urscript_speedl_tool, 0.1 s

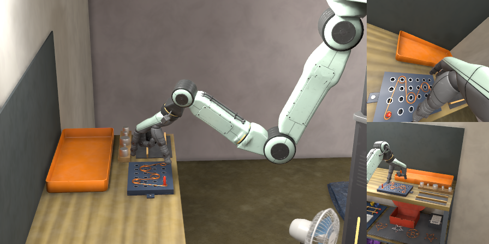R -108 831 1784, 2 100 -2, -86 2 50, 82, tips 20 -13 147, 20 125 148, 8 52 89, -13 48 79. Base. Camera 915, 0 37 93, 100 0 0

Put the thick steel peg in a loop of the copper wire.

speedl(in_tool([-0.015, 0.032, -0.029, 0.00, 0.00, 0.00]), a=5)
rq_move(77)
set_thumb([0.002, 0.014, 0.000])
set_index([0.001, -0.052, 0.011])
set_middle([0.000, 0.000, 0.000])
set_ring([0.000, 0.000, 0.000])
set_base([0.000, 0.000, 0.00])
